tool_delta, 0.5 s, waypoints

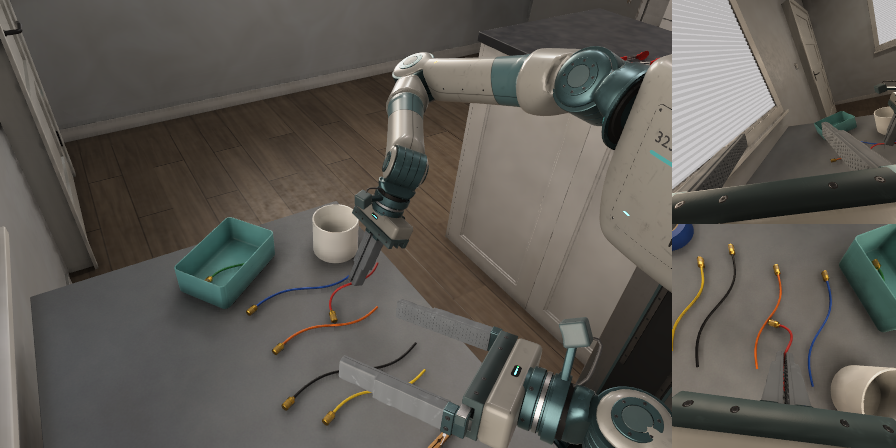R 47 751 747, -33 92 -20, -51 0 86, 4. L 55 475 375, -84 11 52, 53 24 81, 128. Camera 810, 0 63 78, 100 0 0

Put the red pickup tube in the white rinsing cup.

R575499415509515482496 L500500500500500500500
